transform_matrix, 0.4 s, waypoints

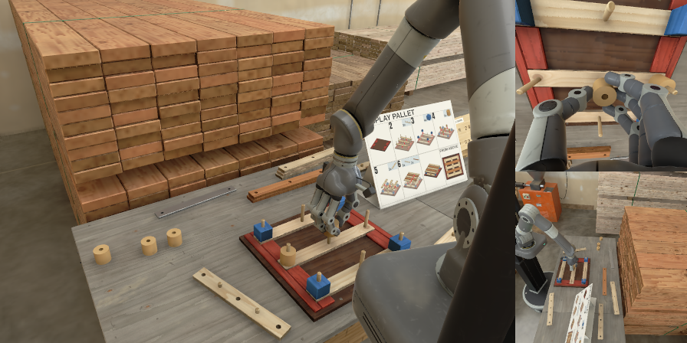R 492 44 94, -3 8 -100, -32 94 8, 33, tips 0 -24 175, 30 14 175, 0 32 179, -30 14 175. Base. Camera -261 429 701, 85 -20 -48, -23 -97 0
matrix: -0.947 -0.320 -0.025 0.492 -0.321 0.944 0.077 0.044 -0.001 0.081 -0.997 0.094; gripper: 0.033; thumb: 0.000 -0.024 0.175; index: 0.030 0.014 0.175; middle: 0.000 0.032 0.179; ring: -0.030 0.014 0.175
base: 0.000 0.000 0.000

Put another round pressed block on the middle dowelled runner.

matrix: -0.947 -0.320 -0.022 0.493 -0.321 0.945 0.069 0.044 -0.002 0.072 -0.997 0.066; gripper: 0.018; thumb: 0.000 -0.013 0.172; index: 0.030 0.015 0.176; middle: 0.000 0.010 0.173; ring: -0.030 0.015 0.176
